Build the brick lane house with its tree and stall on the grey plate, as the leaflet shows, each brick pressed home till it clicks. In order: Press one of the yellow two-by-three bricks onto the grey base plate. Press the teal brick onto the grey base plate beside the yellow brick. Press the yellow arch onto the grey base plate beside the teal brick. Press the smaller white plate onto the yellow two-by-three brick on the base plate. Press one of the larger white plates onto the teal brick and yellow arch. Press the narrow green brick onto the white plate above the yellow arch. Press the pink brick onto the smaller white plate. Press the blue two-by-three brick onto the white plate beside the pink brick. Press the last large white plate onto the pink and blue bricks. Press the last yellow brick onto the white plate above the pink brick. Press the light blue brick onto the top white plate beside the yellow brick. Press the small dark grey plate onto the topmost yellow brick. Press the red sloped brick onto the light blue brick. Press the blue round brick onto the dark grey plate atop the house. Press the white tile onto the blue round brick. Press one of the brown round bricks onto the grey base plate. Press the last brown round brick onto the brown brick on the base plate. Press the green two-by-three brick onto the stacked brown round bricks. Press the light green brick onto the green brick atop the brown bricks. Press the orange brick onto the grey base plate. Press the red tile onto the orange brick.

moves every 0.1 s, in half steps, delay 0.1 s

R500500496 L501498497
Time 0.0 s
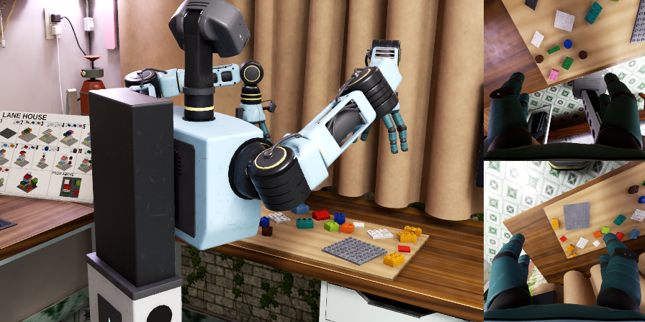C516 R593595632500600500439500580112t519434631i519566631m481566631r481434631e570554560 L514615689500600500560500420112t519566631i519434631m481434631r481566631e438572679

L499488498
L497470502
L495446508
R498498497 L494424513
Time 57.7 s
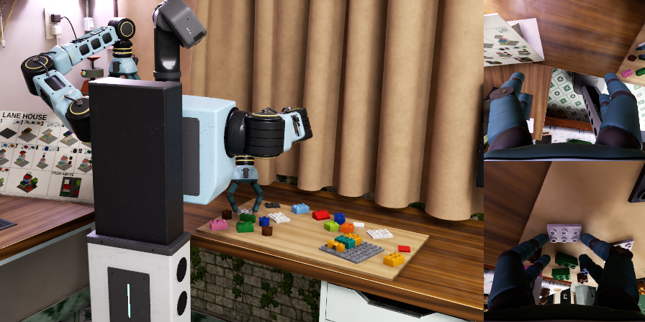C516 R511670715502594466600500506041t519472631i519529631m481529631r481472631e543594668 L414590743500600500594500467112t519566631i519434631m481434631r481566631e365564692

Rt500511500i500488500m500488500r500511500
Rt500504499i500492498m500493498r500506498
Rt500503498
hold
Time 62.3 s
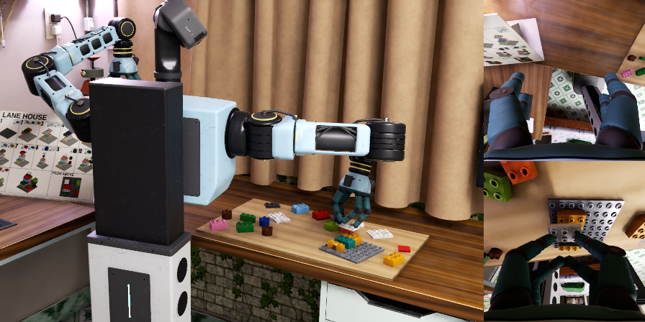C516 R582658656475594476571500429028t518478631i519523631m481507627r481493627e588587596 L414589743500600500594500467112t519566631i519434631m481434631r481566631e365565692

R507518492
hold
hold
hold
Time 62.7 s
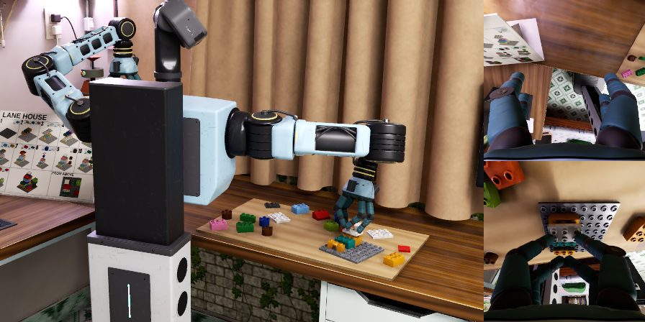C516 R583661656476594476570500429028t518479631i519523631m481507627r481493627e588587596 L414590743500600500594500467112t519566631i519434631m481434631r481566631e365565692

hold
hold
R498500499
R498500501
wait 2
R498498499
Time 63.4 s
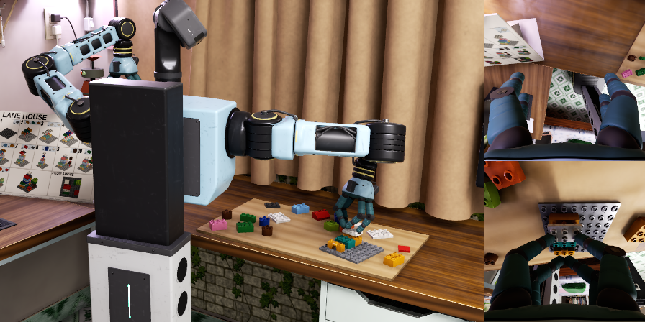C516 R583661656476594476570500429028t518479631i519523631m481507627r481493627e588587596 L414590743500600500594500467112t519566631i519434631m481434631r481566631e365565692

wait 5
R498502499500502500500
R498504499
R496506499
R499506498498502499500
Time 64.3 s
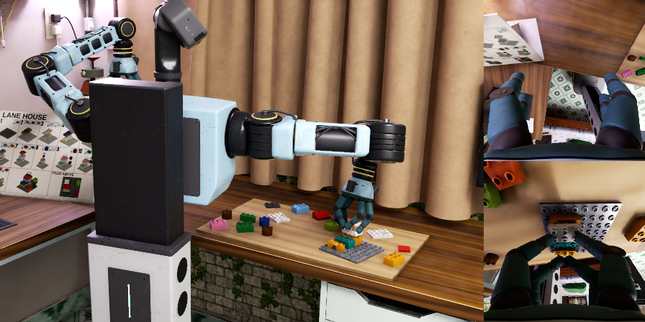C516 R583661656475594476570500428028t518479631i519523631m481507627r481493627e588587596 L414590743500600500594500467112t519566631i519434631m481434631r481566631e365565692

R499508498
R499508498
R498508499
R498508499
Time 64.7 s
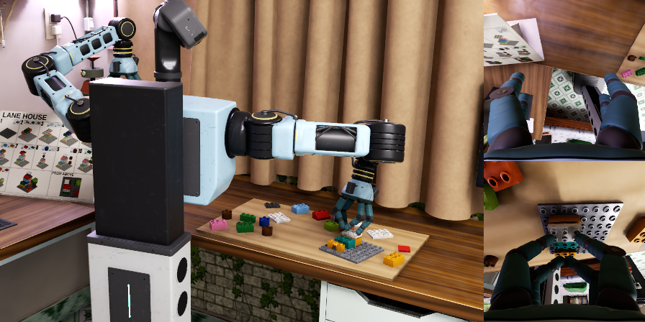C516 R583662656475594475569499428028t518479631i519523631m481507627r481493627e588587597 L414590743500600500594500467112t519566631i519434631m481434631r481566631e365565692

Rt501514495i500478492m500495497r500505498
Rt501516494i500474490m500492496r500508496
Rt501518493i500470487m500489494r500511494
R501506498502500501500t500521492i500467485m500486492r500514492
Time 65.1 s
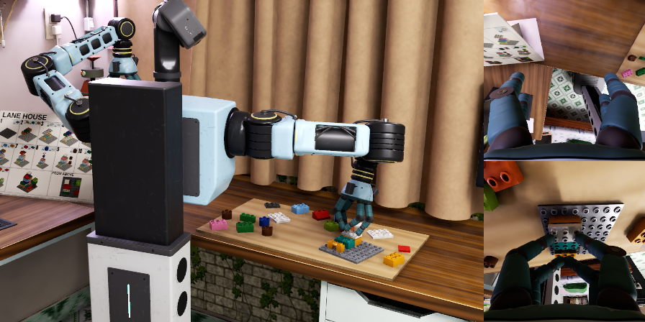C516 R583663656476594475569499428028t518479631i519523631m481506626r481494626e588587597 L414590743500600500594500467112t519566631i519434631m481434631r481566631e365565692

Rt500523490i500464482m500484490r500516490
Rt500524489i500462481m500483489r500517489
hold
R499510498
R499516498
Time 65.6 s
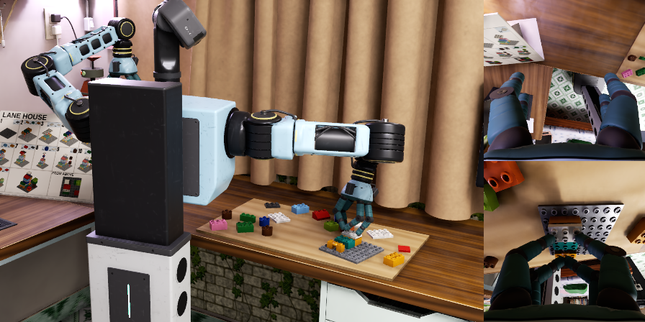C516 R583663656476594476569499428028t518479631i519523631m481505626r481495626e588587597 L414590743500600500594500467112t519566631i519434631m481434631r481566631e365565692

R499522496
R499526496
R499524496
hold
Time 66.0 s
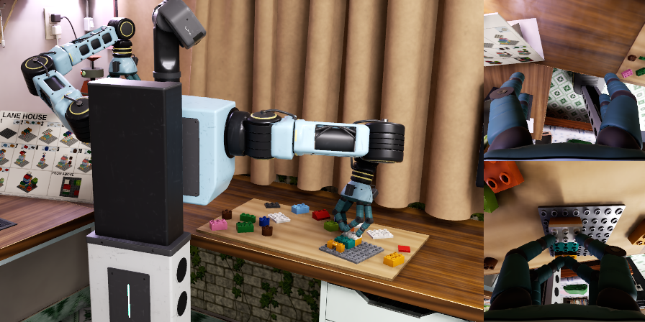C516 R582664656477594477569499428028t518480630i519524632m481505626r481495626e588587597 L413590743500600500594500467112t519566631i519434631m481434631r481566631e365565692

hold
R500522494
hold
hold
R501510496t501522491i500461481r500516490
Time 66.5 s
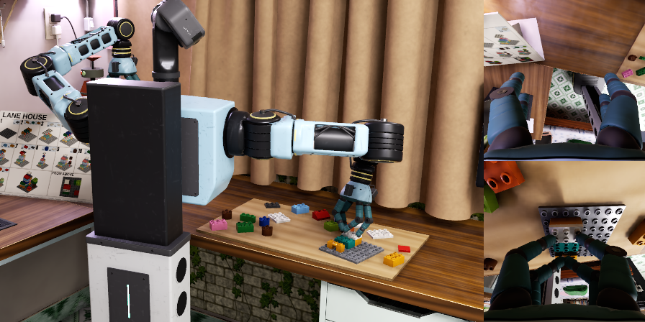C516 R582664656477595477569499428028t518480630i519525632m481505626r481495626e588587597 L413590743500600500594500467112t519566631i519434631m481434631r481566631e365565692

R503500497t501515495i500471488m500492496r500507496
R503496497t501500499i500490496m500511503r500489503
R502490499t501490501i500505499m500524505r500476505
R508478502499504502500t501488501i500508500m500525505r500475505
R515464511499512502500t500489501i500511501r500482503
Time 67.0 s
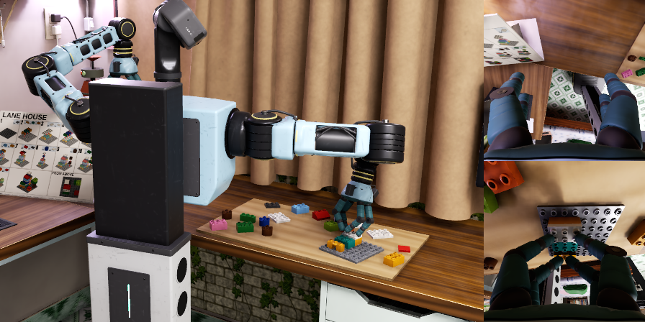C516 R583663656476594476569500428038t519472631i519526630m481523630r481477630e588587597 L414590743500600500594500467112t519566631i519434631m481434631r481566631e365565692

R540460533500530500500t500495501i500506501e503484526 Le500500500
R568464556500546500500t500499500i500502500
R590478574500560500500t500501500
R599492580500566500500
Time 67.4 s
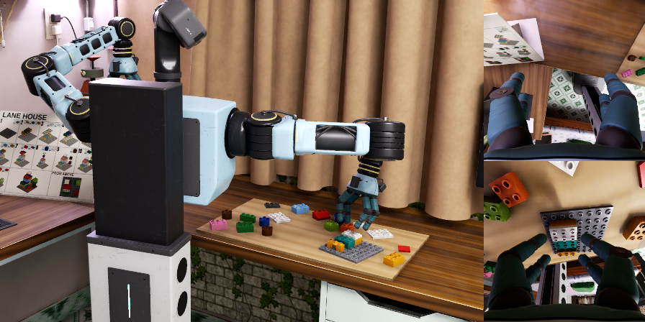C516 R591657663471594481553500415048t519468631i519532631m481531631r481469631e589585602 L414589743500600500594500467112t519566631i519434631m481434631r481566631e365565692

R590508574501562498500
R575520563501554498500
R552532543503536497500
R528538523
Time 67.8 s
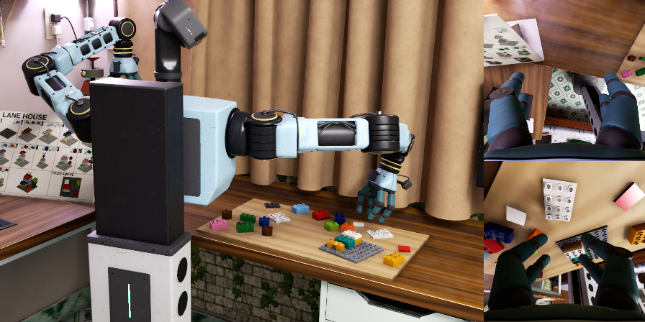C516 R603659673466594490528499404047t519468631i519531631m481531631r481469631e588586614 L414589743500600500594500467112t519566631i519434631m481434631r481566631e365565692

R512532508
R504520501501504498500
R501508498501502498500
hold
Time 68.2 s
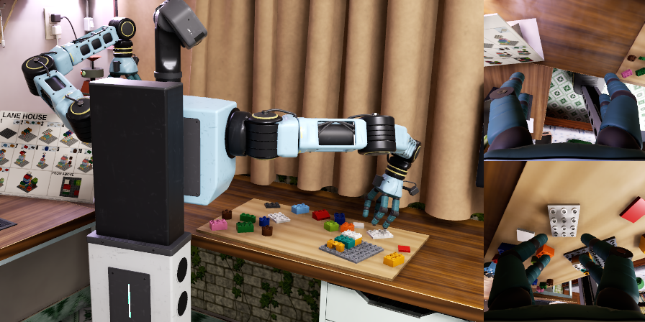C516 R606663676466594492522500402047t519468631i519531631m481531631r481469631e588588617 L414589743500600500594500467112t519566631i519434631m481434631r481566631e365565692

hold
hold
R500510500
R500522500
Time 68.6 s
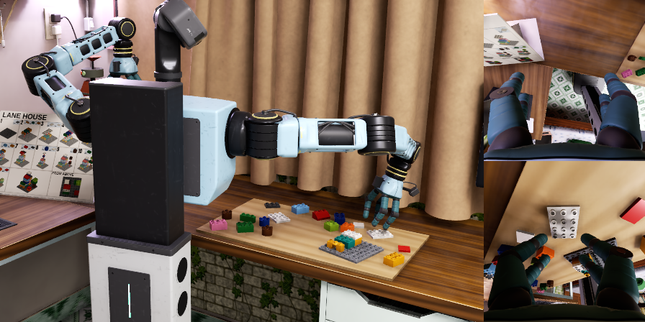C516 R606664676467594493522500402047t519468631i519531631m481531631r481469631e588588616 L414589743500600500594500467112t519566631i519434631m481434631r481566631e365565692

R500532500
R500532500
R498526499
R499516498
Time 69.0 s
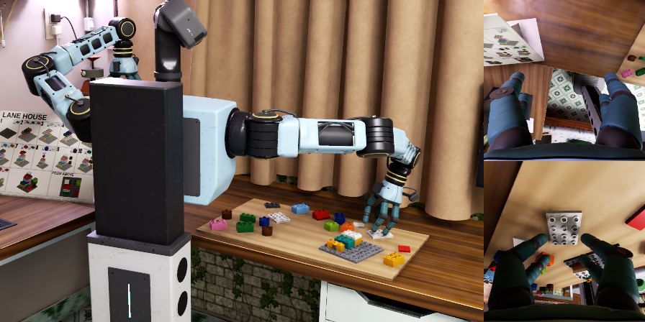C516 R606669676467594493522500402047t519468631i519531631m481531631r481469631e587590618 L414589743500600500594500467112t519566631i519434631m481434631r481566631e365565692

R499508498
hold
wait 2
Rt500512500i500488500m500488500r500512500
hold
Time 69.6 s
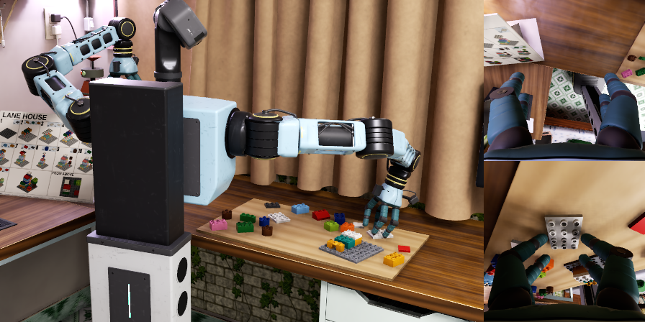C516 R606670676467594493522500402047t519469631i519531631m481531631r481469631e587590619 L414589743500600500594500467112t519566631i519434631m481434631r481566631e365565692

Rt500512500i500488500m500488500r500512500
Rt500504499i500494499m500495499r500505499
Rt500504498i500492497m500494498r500505498
Rt500503498i500493497m500497498
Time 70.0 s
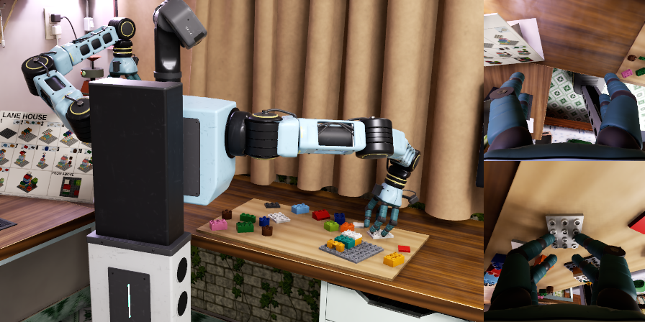C516 R606670676467594493522500402028t519478631i519523631m481517630r481482630e587590619 L414590743500600500594500467112t519566631i519434631m481434631r481566631e365565692

Rt500509498i500488497m500492498r500507498
R499496498i500487497m500493498r500507498
R499492498t500511498i500485496m500493498r500507498
R499488498t500511497i500484495m500494498r500506498
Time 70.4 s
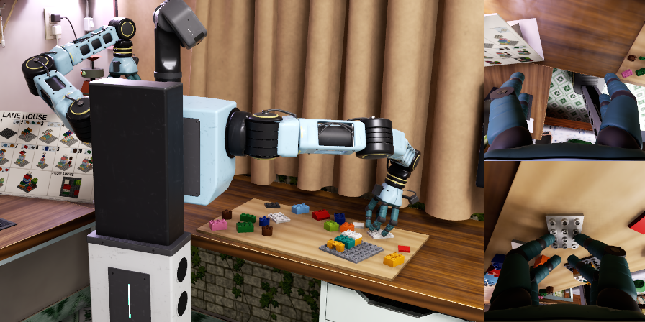C516 R606670676467594493522500402028t519479631i519523631m481511628r481489628e587590618 L414590743500600500594500467112t519566631i519434631m481434631r481566631e365565692

R498484499t500512496i500482494m500495498r500505498
R498482499i500481494m500495498r500505498
R498484499t500513495i500479493m500496498r500504498
R499490498
